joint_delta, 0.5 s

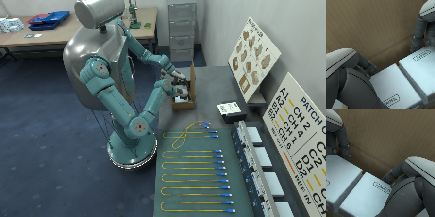R joints 44 33 -63 118 16 -72 76, 462 -58 843, 3 31 -95, 100 2 4, 60, tips 15 -3 125, 15 100 126, 7 44 63. L joints 31 22 -49 117 9 -78 63, 462 39 842, 4 -31 -95, -100 -1 -4, 61, tips 14 5 125, 15 -97 126, 6 -45 63. Torso joints 293. Base. Camera 416 -858 1621, -7 68 -73, 100 2 -7

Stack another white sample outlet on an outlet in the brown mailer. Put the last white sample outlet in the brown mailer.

R520500514525526465496504t500496500i500500500m500499508 L524504504528523460505498t500499500i500502500m500500500 B500500500
